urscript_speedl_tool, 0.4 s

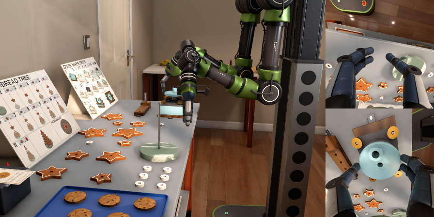R 59 336 1675, 0 100 0, 95 0 -32, 89, tips 0 -53 146, 12 53 147, -12 53 147. L 100 360 1227, 0 100 0, -6 0 -100, 27, tips 0 22 146, 12 -21 146, -12 -21 146. Base. Camera 1302, 0 25 97, 100 -1 0

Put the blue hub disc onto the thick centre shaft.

speedl(in_tool([0.001, -0.002, 0.010, 0.00, 0.00, 0.00]), a=5) # right
rq_move(104) # right
set_thumb([0.000, 0.000, 0.000]) # right
set_index([0.000, 0.000, 0.000]) # right
set_middle([0.000, 0.000, 0.000]) # right
speedl(in_tool([0.000, 0.000, 0.000, 0.00, 0.00, 0.00]), a=5) # left
rq_move(200) # left
set_thumb([0.000, 0.000, 0.000]) # left
set_index([0.000, 0.000, 0.000]) # left
set_middle([0.000, 0.000, 0.000]) # left
set_base([0.000, 0.000, 0.000])
